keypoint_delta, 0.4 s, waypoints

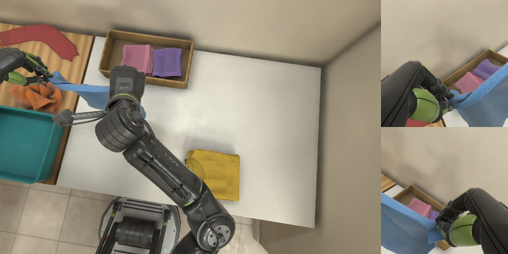R -177 524 205, -20 96 19, 0 -19 98, 0, tips 20 49 121, 23 58 126, 8 52 125, -13 49 122, -27 50 109. L -391 524 240, 26 96 11, -32 19 -93, 0, tips 13 -37 124, 22 -51 126, 4 -51 126, -13 -47 122, -27 -49 109. Base. Camera 897, 0 98 19, 100 0 0

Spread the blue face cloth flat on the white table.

R524519528501499505501499504t503535475i496470485m497489493r500500500l500500500 L523519528501499505501498504t509450467i496530483m502516491r500500500l500499500 B500500500
